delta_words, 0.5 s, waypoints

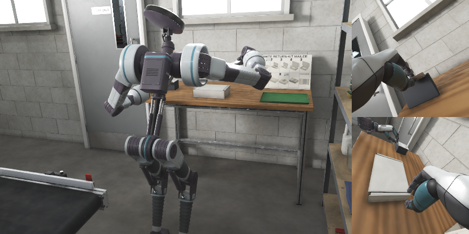R 426 554 2498, -6 100 7, -60 -9 79, 25, tips 21 35 153, 30 80 155, 6 81 154. L -109 610 2749, 30 50 81, -16 87 -47, 0, tips 22 -49 153, 30 -66 155, 6 -66 155. Base. Camera 1519, -2 33 95, 100 5 0

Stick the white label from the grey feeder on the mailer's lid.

R away 1 close 1t500500500i500500500m500500500 L right 10 up 44 away 30 tipaway 0t500493498i499507498m500505498 B500500500
